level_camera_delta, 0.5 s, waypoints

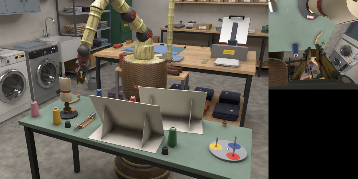R -382 585 1739, -22 87 44, -94 -31 14, 19. Base. Camera 805, 0 35 94, 100 -1 0

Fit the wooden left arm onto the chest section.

R460413471489542550491 B500500500
